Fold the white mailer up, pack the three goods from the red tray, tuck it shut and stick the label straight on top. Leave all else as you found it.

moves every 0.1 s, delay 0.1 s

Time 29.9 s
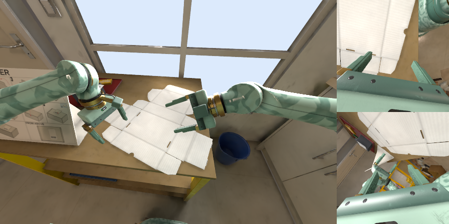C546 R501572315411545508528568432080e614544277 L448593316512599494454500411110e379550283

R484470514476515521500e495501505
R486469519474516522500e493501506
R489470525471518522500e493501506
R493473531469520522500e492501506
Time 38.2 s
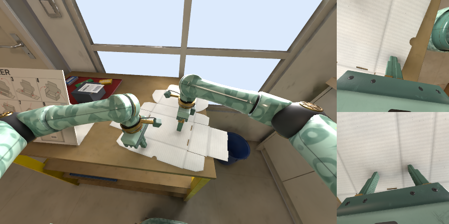C546 R515611339491600503522500597080e579554295 L476611308513599497477500403000e398563297

R517503501500495500500 L525503493500494499500
R517503501500495500500 L525503493499494499500
R517503501500494499500 L524503493499495499500
R518503501500495499500 L524503494500495499500
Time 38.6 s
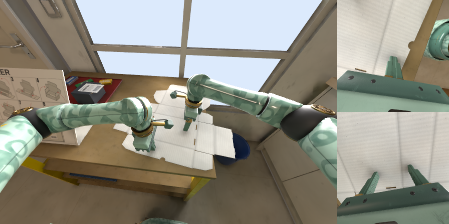C546 R522611340490600502515500599080e585555294 L486611306513599498485500401000e407564301

R516503501500495500500 L522503495500495499500
R513503501500496500500 L517503495499496500500
R507503501 L510503497
hold
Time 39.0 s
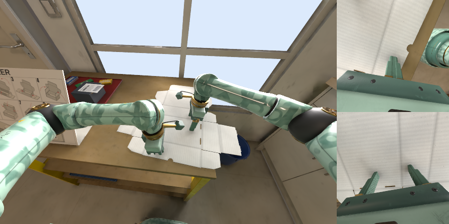C546 R528611340490600501508500600080e589555292 L494611303513599499492500400000e415564305

L502502500500500499500
hold
L502501500
R501502500500502504500 L507494496500501500500
R500502500501504508500 L515487490500502502500e519493508
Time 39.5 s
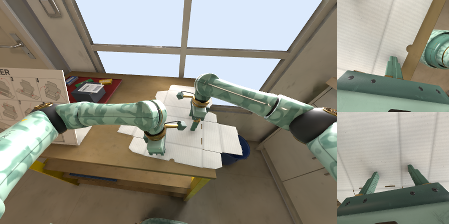C546 R529611340491600501507500600080e589555292 L495611303513599499493500400000e415564305

R500502500502507512500 L527489481499504504500
R499502500502508514500 L538496472499506506500
R499502500502507513500 L543501468499507507500
R498503500502505511500 L542502469499507507500
